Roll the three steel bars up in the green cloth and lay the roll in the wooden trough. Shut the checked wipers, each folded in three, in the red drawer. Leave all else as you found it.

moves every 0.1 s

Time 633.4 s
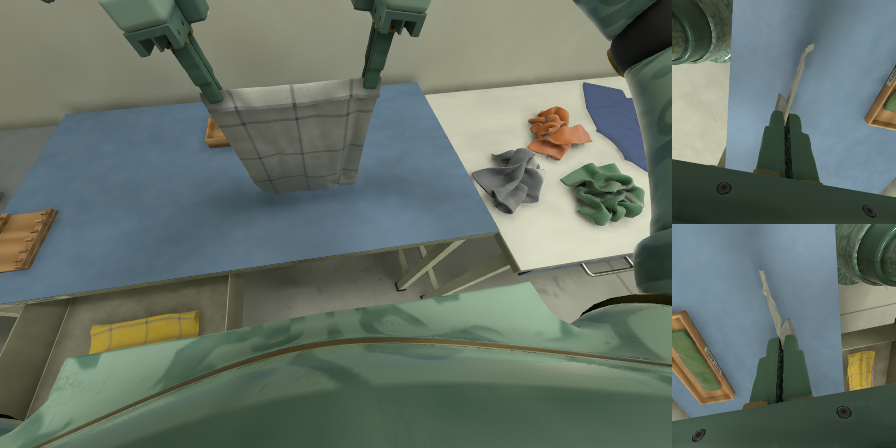C561 R513550338487599498515500401002e584523317 L457550330514599502486500599002e400491276

B448522499
B447523498
B447522498
B450521499
B456519499
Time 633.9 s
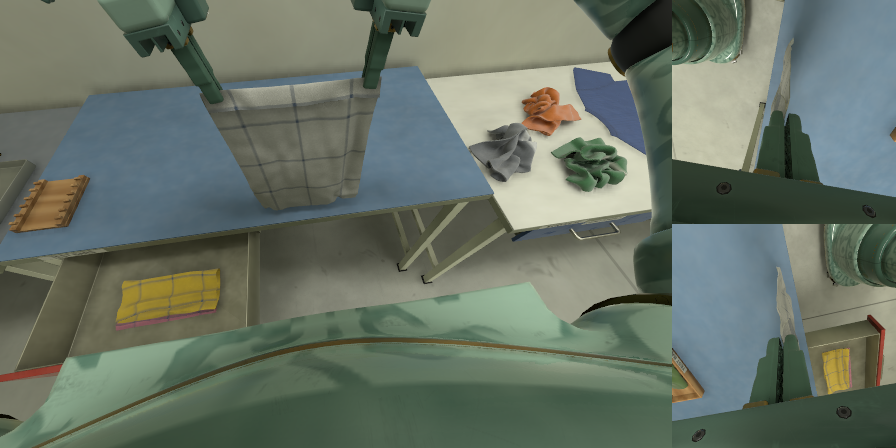C561 R513550339487599498514500401002e583523318 L457550330514599502486500599002e400491277

B463516499
B471512499
B480508500
L501500502 B490504500
B498504500
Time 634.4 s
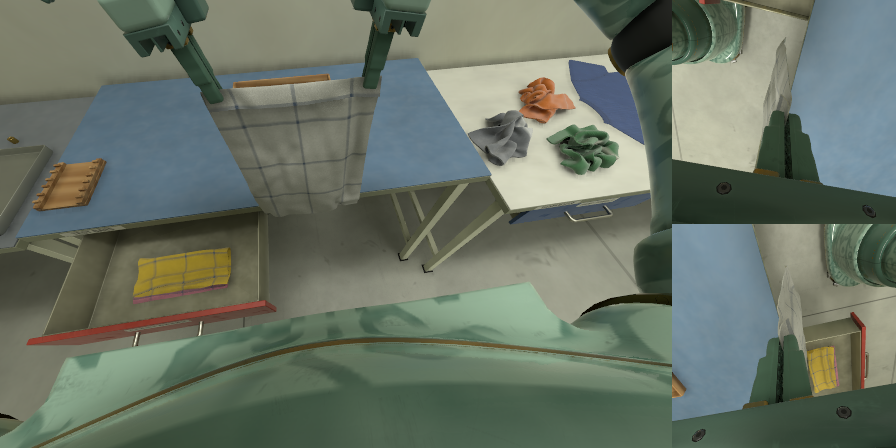C561 R513550339487599498514500401002e583523318 L457550330514599503486499599002e400491277

B501508500
B500514500
B500521500
B500529500
B499535500
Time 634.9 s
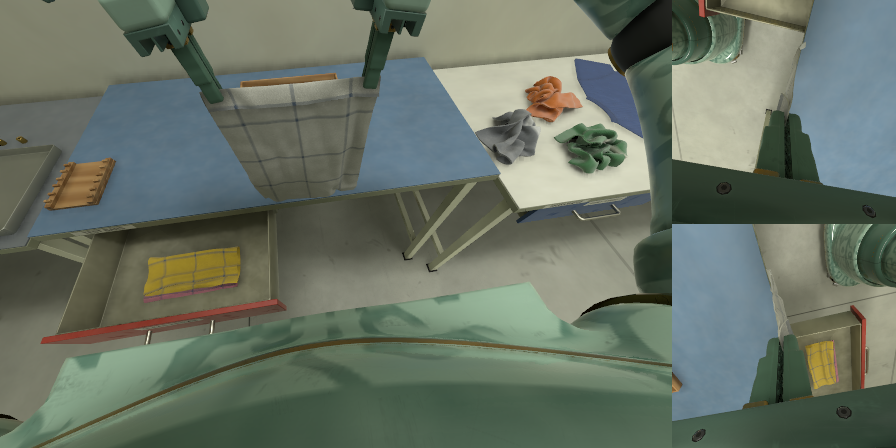C561 R513550339487599498514500401002e583523318 L457550330513599502486500599002e399491277

B499540500
B499544500
B499548500
B499552500
B500555500
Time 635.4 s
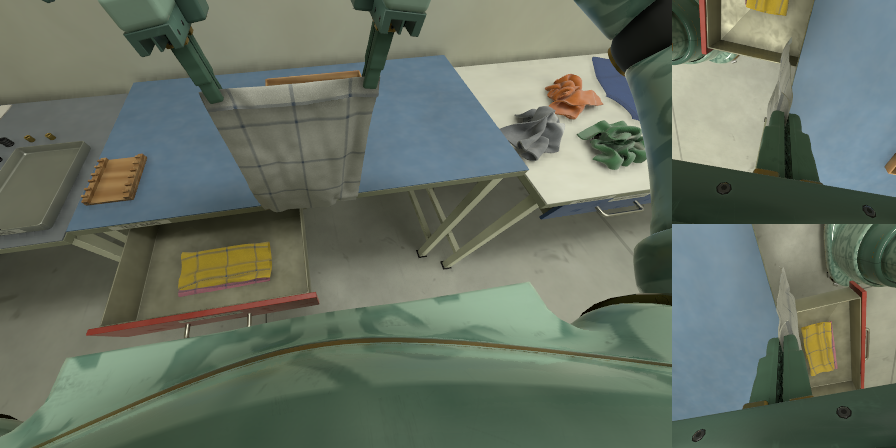C561 R513550339487599498514500401002e583523318 L457550330513599502486500599002e400491277

B500556500
B499557500
B499558500
B499557500
B499554500
